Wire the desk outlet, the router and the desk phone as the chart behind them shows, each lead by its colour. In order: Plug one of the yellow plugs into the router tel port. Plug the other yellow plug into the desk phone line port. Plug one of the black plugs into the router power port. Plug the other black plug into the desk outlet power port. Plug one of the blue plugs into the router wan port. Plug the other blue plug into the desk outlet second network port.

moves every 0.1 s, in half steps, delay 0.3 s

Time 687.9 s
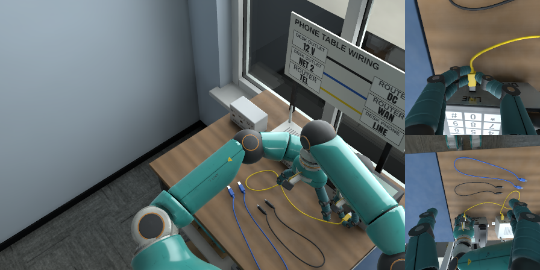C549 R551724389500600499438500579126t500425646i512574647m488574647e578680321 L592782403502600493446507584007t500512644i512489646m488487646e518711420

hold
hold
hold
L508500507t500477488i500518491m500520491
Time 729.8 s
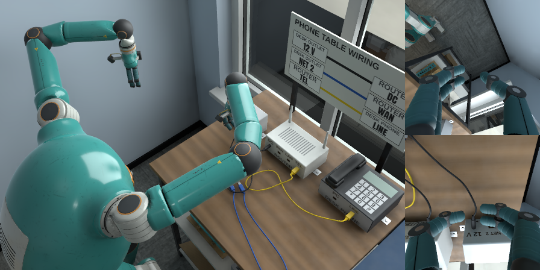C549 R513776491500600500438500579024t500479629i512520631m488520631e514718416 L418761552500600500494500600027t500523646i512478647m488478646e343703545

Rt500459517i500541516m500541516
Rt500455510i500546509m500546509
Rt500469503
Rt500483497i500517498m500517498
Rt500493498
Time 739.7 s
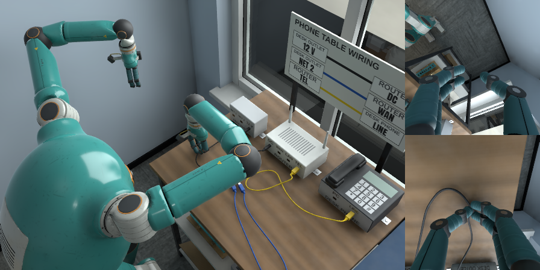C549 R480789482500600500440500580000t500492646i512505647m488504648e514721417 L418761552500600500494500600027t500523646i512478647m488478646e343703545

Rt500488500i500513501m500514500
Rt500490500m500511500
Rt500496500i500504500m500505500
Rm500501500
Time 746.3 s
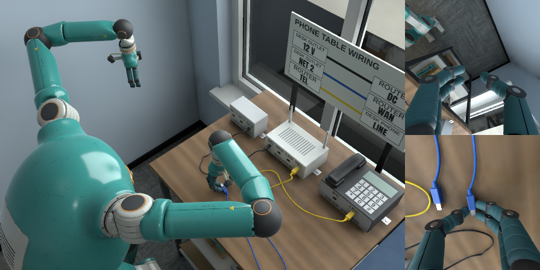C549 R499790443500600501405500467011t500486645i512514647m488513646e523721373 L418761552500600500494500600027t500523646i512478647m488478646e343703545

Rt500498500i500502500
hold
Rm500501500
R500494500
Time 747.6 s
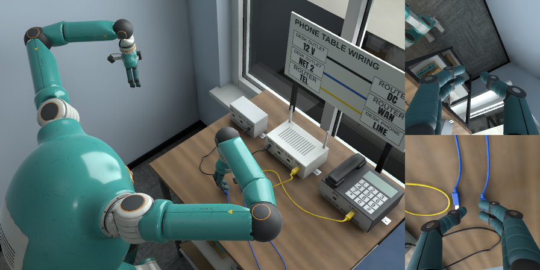C549 R510784440505600502405505468021t500481645i512518647m488518646e522718367 L418761552500600500494500600027t500523646i512478647m488478646e343703545

R504518500
R500514500
hold
hold
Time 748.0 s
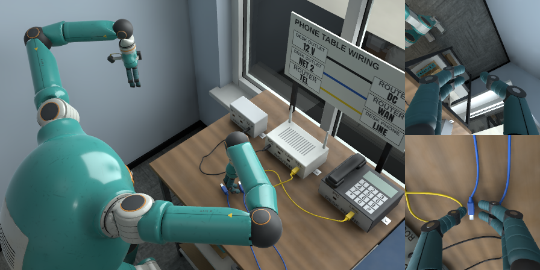C549 R515788440506600502406507468021t500481645i512518647m488518646e521719365 L418761552500600500494500600027t500523646i512478647m488478646e343703545

hold
Rt500505500i500495500m500495500
hold
Ri500495500
Rt500505500i500495500m500495500
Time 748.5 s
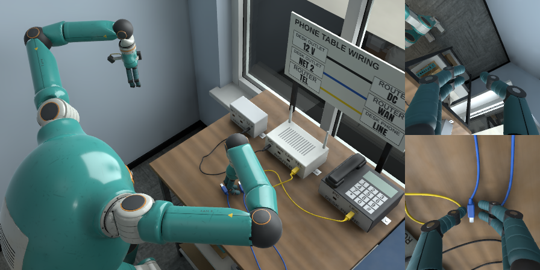C549 R515789440506600502405507468021t500481645i512518647m488518646e521719365 L418761552500600500494500600027t500523646i512478647m488478646e343703545

Rt500505500i500495500m500495500
Rt500501500i500499500m500499500
Rt500504498i500497498m500498499
Rt500508496i500494497m500495497
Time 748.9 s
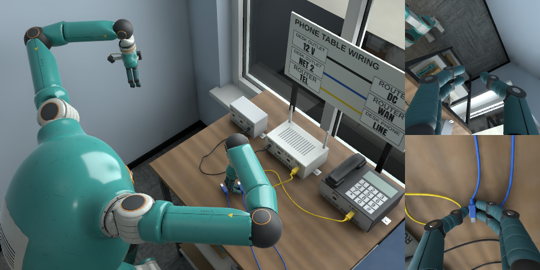C549 R515789440506600502406507468010t500486646i512513647m488513647e521719365 L418761552500600500494500600027t500523646i512478647m488478646e343703545

Rt500510496i500492497m500493497
Rt500509496
R498500499t500509496i500492497m500493497
R492500498
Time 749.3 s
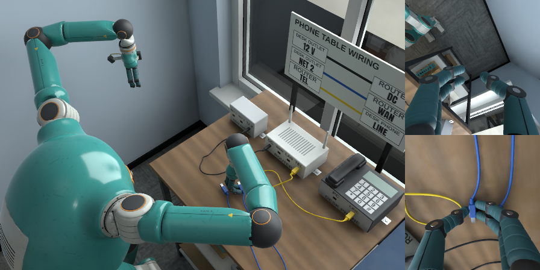C549 R515789440506600502405507468009t500487645i512513647m488513646e521719365 L418761552500600500494500600027t500523646i512478647m488478646e343703545

R489500496
R489500496
R493500496
R497500498
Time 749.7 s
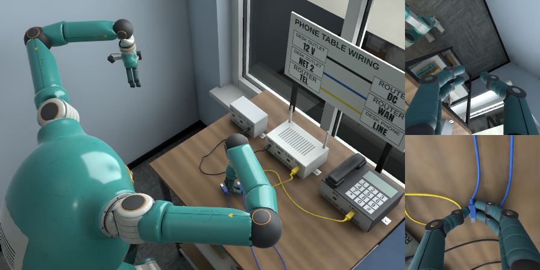C549 R513789439506600502406507468008t500487645i512512647m488513646e521719365 L418761552500600500494500600027t500523646i512478647m488478646e343703545

hold
hold
Rt500505499i500496499m500496499
Rt500501500i500499500m500499500
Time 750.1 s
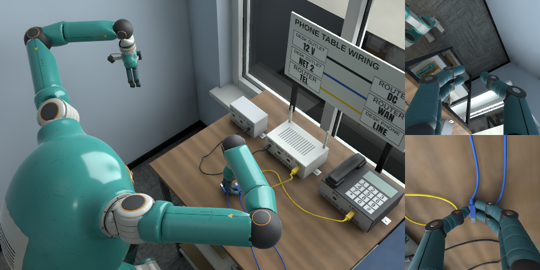C549 R512789439506600502405507468008t500487645i512512647m488513646e521719365 L418761552500600500494500600027t500523646i512478647m488478646e343703545

Rt500499500i500502500m500502500
Rt500497500i500503500m500503500
Rt500496500i500504500m500504500
Rt500493500i500508500m500507500
hold
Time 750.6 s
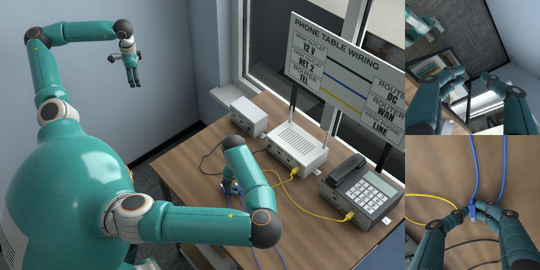C549 R512789439506600502405507468013t500484646i512515647m488515646e521719365 L418761552500600500494500600027t500523646i512478647m488478646e343703545

Rm500504500
Rt500498500i500502500
hold
R500498500
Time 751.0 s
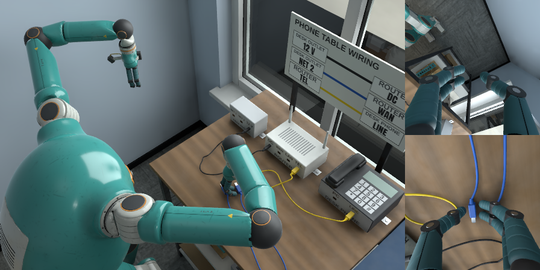C549 R512789439506600502405507468026t500478646i512522647m488521647e521719365 L418761552500600500494500600027t500523646i512478647m488478646e343703545

R500492500499500502500
R503486499497500510500
R507484499492500523500
R513484501489500533500
R517484503487500539500
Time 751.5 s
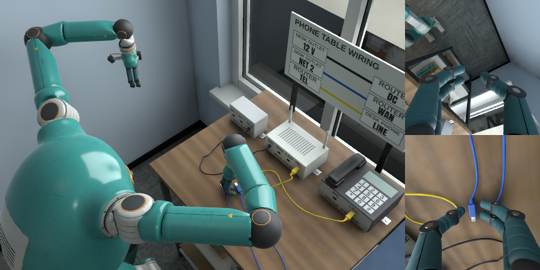C549 R512788438503600501405504468027t500478646i512522647m488521647e521719365 L418761552500600500494500600027t500523646i512478647m488478646e343703545

R515488502489500535500
R512492500492500527500
R507496499494498515500
hold
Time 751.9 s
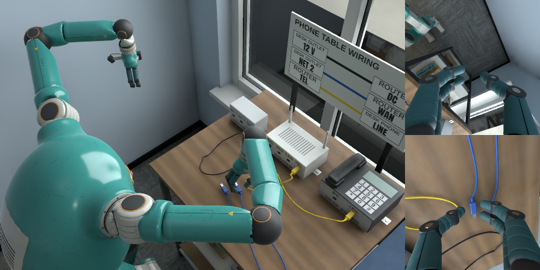C549 R515784439477597493408476469027t500478646i512522647m488521647e522720369 L418761552500600500494500600027t500523646i512478647m488478646e343703545

R500500500499500502500
hold
hold
R500502500t500506500i500494500m500495500
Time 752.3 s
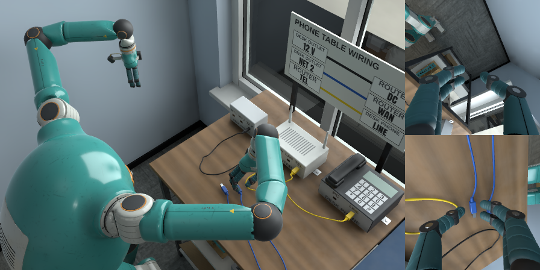C549 R515784438470595490410469469027t500478646i512522647m488521647e522721371 L418761552500600500494500600027t500523646i512478647m488478646e343703545

R500504500501498498500
R500506500501496498500t500506500i500494500m500495500
R500506500500496500500t500502499i500498499m500499499
R499506502500496500500t500505498i500496498m500497499
R501504503500496500500t500501500i500498500m500498500
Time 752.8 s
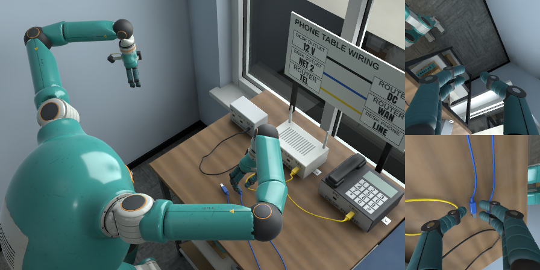C549 R516785438471595490410469468017t500483646i512517647m488517647e523721371 L418761552500600500494500600027t500523646i512478647m488478646e343703545

R501504503500496500500t500503500i500497500m500498500
R500506500500496500500t500505498i500496499m500496499
R500506500500496500500t500499500i500501500m500499500
R499506502i500501501m500500501
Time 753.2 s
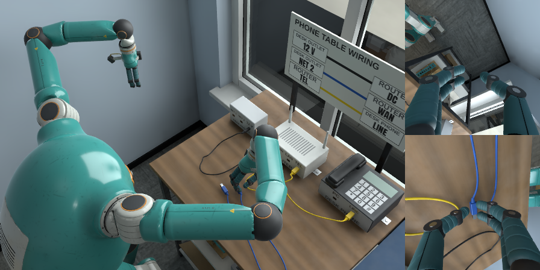C549 R515786439471595489411469465011t500486645i512514646m488515646e523722372 L418761552500600500494500600027t500523646i512478647m488478646e343703545

R498506503500498500500i500502501
R496506503t500498501
R496506503
R496506503e500492504
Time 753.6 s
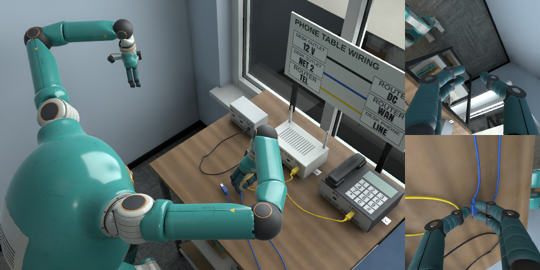C549 R515787439471595489412469463011t500486645i512514647m488514647e523723372 L418761552500600500494500600027t500523646i512478647m488478646e343703545

R497506501e500492504
R499504502e501504503
R499508502e501506503
R501500498e499496497
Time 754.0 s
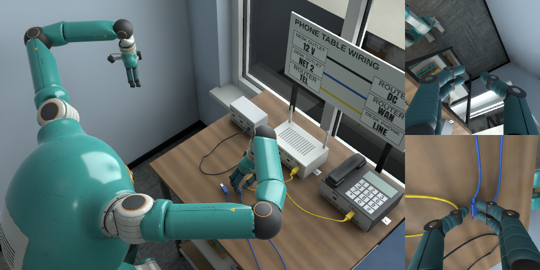C549 R515788439471595488412469463012t500485645i512514647m488514647e523722373 L418761552500600500494500600027t500523646i512478647m488478646e343703545

hold
hold
hold
hold
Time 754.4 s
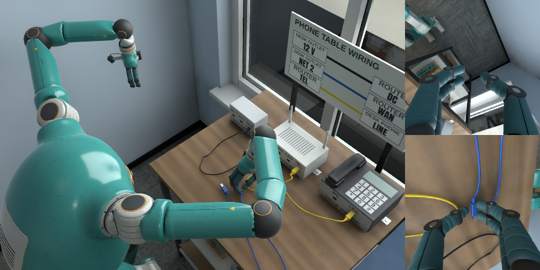C549 R515788439471595489412469463012t500485645i512514647m488514647e523722373 L418761552500600500494500600027t500523646i512478647m488478646e343702545

hold
R502506501
R500510500
R495510497499500497500
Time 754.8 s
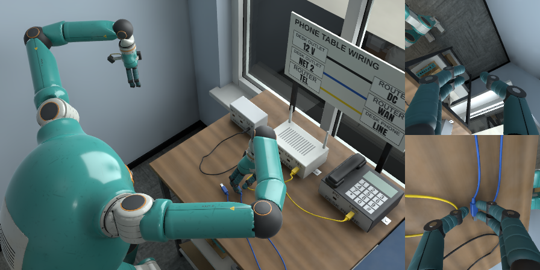C549 R515788439471595489412469463012t500485645i512514647m488514647e523722373 L418761552500600500494500600027t500523646i512478647m488478646e343702545

R489512496501500494500
R485512494504500489500
R483512493507500483500m500499500
R488510493510500478500
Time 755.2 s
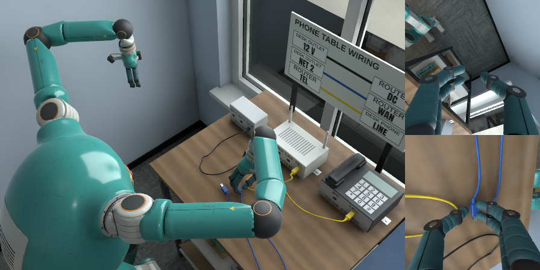C549 R514788439473596489412471463013t500485645i512514646m488514647e523722372 L418761552500600500494500600027t500523646i512478647m488478646e343702545

R488508493512500475500
R488506493510502474500m500498499
R488506493509502475500i500498500m500498499
R493504496506500485500t500501500m500499500
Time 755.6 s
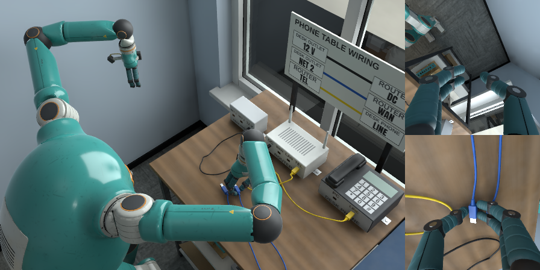C549 R511790438489599496409488461014t500484645i512515647m488515647e522720367 L418761552500600500494500600027t500523646i512478647m488478646e343702545

Ri500498500
hold
Rt500502500
Rt500501500m500496500
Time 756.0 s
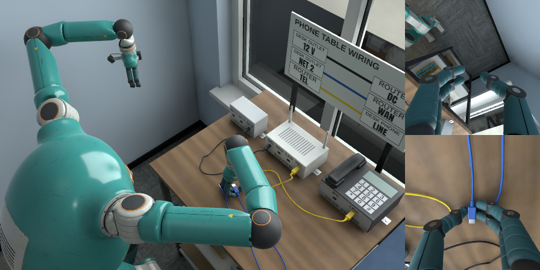C549 R510790437500600500408500461013t500484646i512514647m488513646e521719365 L418761552500600500494500600027t500523646i512478647m488478646e343702545

Rm500495500
Rm500498500
Rt500510496i500493497m500494497
Rt500519491i500486494m500488494
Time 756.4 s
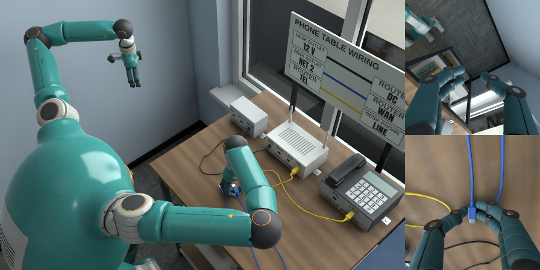C549 R510790437500600500408500461012t500484646i512514647m488513647e521719365 L418761552500600500494500600027t500523646i512478647m488478646e343702545

Rt500524488i500481492m500483492
Rm500483492
R502496501500502500500i500482492
R502490501500506500500
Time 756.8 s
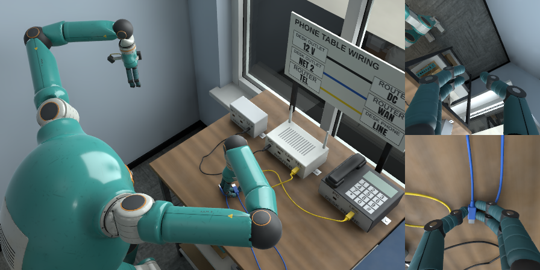C549 R510790437500600500408500461009t500486645i512513646m488512646e521719365 L418761552500600500494500600027t500523646i512478647m488478646e343702545

R504478505500512500500t500519491i500484493m500485493
R509470509500522500500t500515494i500487495m500488495
R516464516500534500500
R523460520500542500500
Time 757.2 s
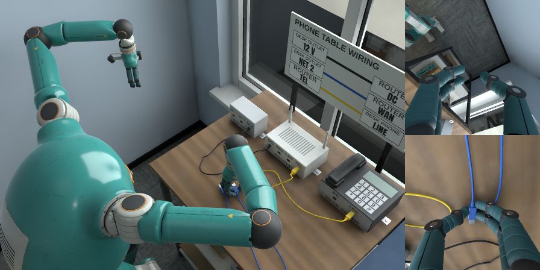C549 R510788438500600500406500466009t500486645i512513646m488511646e521718365 L418761552500600500494500600027t500523646i512478647m488478646e343702545

R528460525500548500500e499480518
R530462528500550500500
R534468530500552500500
R537476532500552500500
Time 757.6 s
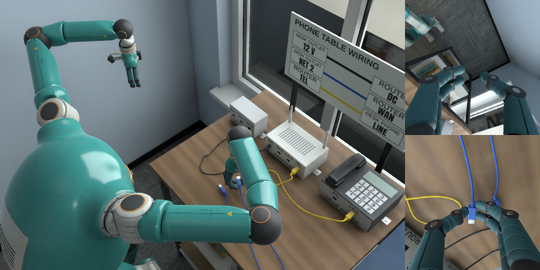C549 R514781441500600500400500490009t500486645i512513646m488511646e521715368 L418761552500600500494500600027t500523646i512478647m488478646e343703545

R539484533500550500500
R540494536500550500500
R541504537500552500500
R540512536500552500500
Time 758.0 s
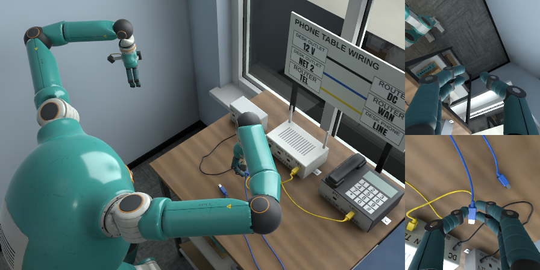C549 R522774448500600500404500529009t500486645i512513646m488511646e522714375 L418761552500600500494500600027t500523646i512478647m488478646e343703545

R541518534502546501500e501506535
R539524533503540499500
R535526528501532498500
R529526523500522500500
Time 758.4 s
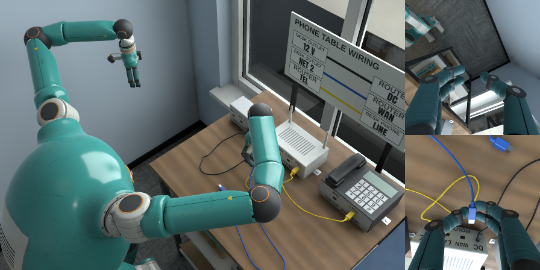C549 R531776456499600499422500563009t500486645i512513646m488511646e522716383 L418761552500600500494500600027t500523646i512478647m488478646e343703545

R522520517500512500500
R515514511
hold
R502502501
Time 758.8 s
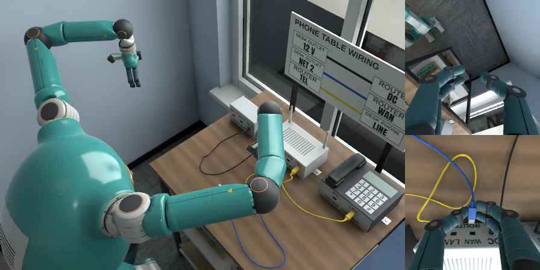C549 R538782462499600500438500579009t500486645i512513646m488511646e522719389 L418761552500600500494500600027t500523646i512478647m488478646e343703545

hold
hold
R503500502502496501500
R507498504501492503500
R511498509501488507500
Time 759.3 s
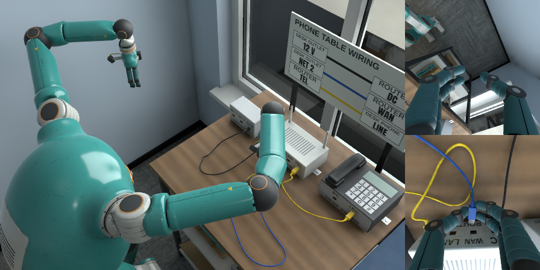C549 R539782462500600500438500578009t500486645i512513646m488511646e522719390 L418761552500600500494500600027t500523646i512478647m488478646e343703545

R516498511501486510500
R515498511501488510500
R510498508502490505500
hold
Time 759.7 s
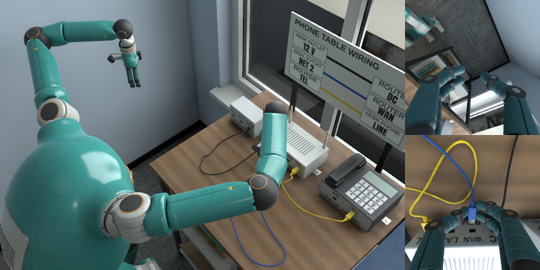C549 R541782464495600501432496573009t500486645i512513646m488511646e522721393 L418761552500600500494500600027t500523646i512478647m488478646e343703545

hold
R500500500500500500500
hold
hold
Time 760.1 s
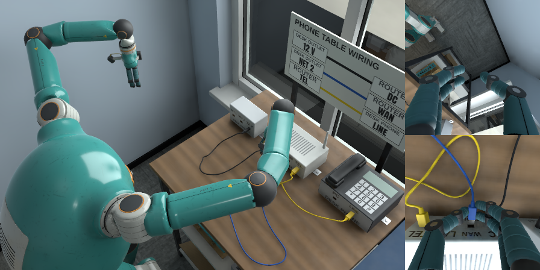C549 R543782465492600501429494570009t500486645i512513646m488511646e522721394 L418761552500600500494500600027t500523646i512478647m488478646e343703545

R503500502
R509500505
R510498508
R508498507
R508500507
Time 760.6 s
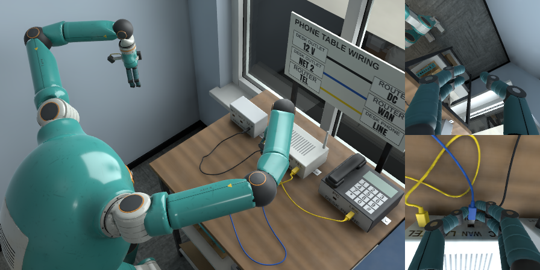C549 R544782465492600501429493570009t500486645i512513646m488511646e522722395 L418761552500600500494500600027t500523646i512478647m488478646e343703545

R508502507
Rt500516492i500486494m500487494
Rt500518491i500484493m500485493
Rt500520490i500482492m500484492
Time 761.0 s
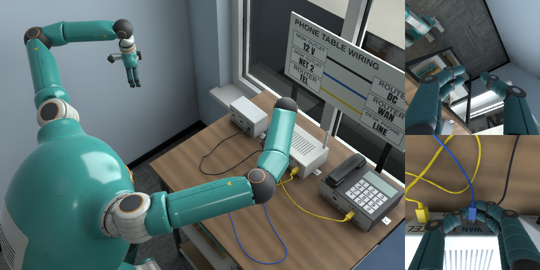C549 R545782466492600501429493570009t500486645i512513647m488511646e521722397 L418761552500600500494500600027t500523646i512478647m488478646e343703545

Rt500521489i500481491m500483492
R505500503t500523488i500480490m500481491
R508500507501500498500t500524487i500479489m500480490
R511502509502500497500
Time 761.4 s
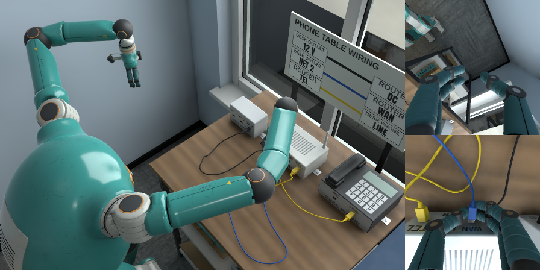C549 R545782466492600501429494570008t500487645i512513647m488511646e521722397 L418761552500600500494500600027t500523646i512478647m488478646e343703545

R511502509505500496500i500479490
R513502510506500494500
R516502511506502494500
R518500512506502494500
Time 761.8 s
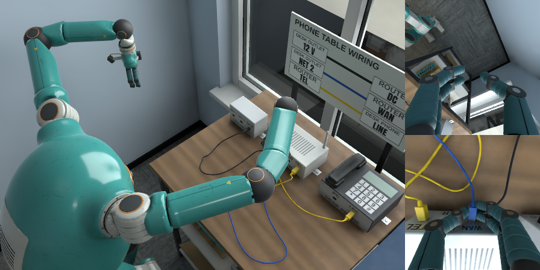C549 R545782467493600501429494570008t500487645i512513646m488511646e521722398 L418761552500600500494500600027t500523646i512478647m488478646e343703545

R516500511t500525486
hold
hold
R503498502
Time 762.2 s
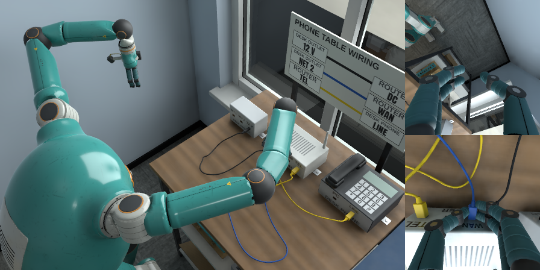C549 R547782468496600504429494570008t500487644i512513646m488511646e521722397 L418761552500600500494500600027t500523646i512478647m488478646e343703545

R497498498
R497498498
R497498498
Rt500523488i500481491m500482491
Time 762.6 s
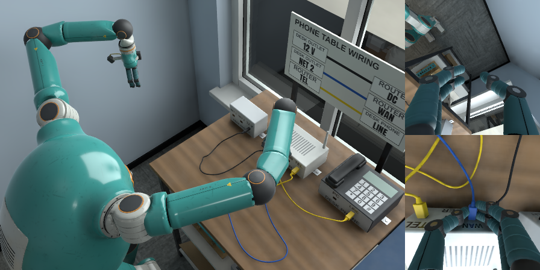C549 R546782468496600505429494570008t500487644i512513646m488511646e522722396 L419761552500600500494500600027t500523646i512478647m488478646e343703545

hold
Rt500519490i500485493m500485493
R500500500t500507497i500495498m500495498
Rt500499500i500501500m500501500e499494502
R501496498t500498500i500502500m500502500
R497490496t500497500i500503500m500503500
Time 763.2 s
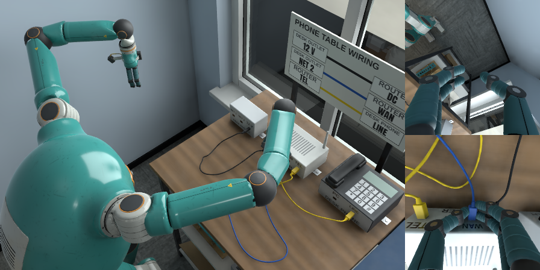C549 R546782468497600505429494570009t500487645i512513646m488512646e522722395 L418761552500600500494500600027t500523646i512478647m488478646e343703545

R491480491499494502500t500496500i500503500m500504500
R484474484501488503500t500493500i500506500m500507500
R471470477500478504500t500495500
R462470470501468507500
